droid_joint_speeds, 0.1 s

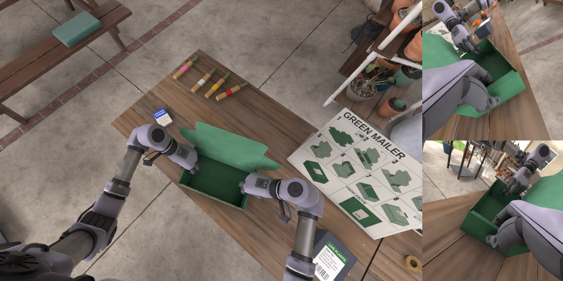R joints -4 6 98 -133 92 97, 338 -91 49, -3 7 -100, 6 100 7, 4, tips 15 36 124, 21 55 126, 5 55 125, -12 43 55, -28 40 51. L joints 1 15 92 -126 97 90, 354 159 49, -4 -3 -100, 8 100 -3, 12, tips 16 -33 124, 22 -61 124, 5 -61 124, -12 -43 58, -27 -39 55. Torso joints 683. Base. Camera 214 17 811, 35 11 -93, 31 -95 0

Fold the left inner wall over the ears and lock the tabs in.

[0.01, 0.01, -0.01, 0.00, 0.00, 0.00, 1.00, 0.000, 0.000, 0.000, 0.000, 0.000, 0.000, 0.000, 0.000, 0.000, 0.000, 0.000, 0.000, 0.000, 0.000, 0.000, -0.04, 0.04, 0.05, 0.10, -0.06, 0.02, 1.00, 0.001, -0.015, -0.005, -0.005, 0.014, -0.005, 0.000, 0.019, -0.003, 0.000, 0.000, 0.000, 0.000, 0.000, 0.000, 0.002, 0.000, 0.000, 0.00]
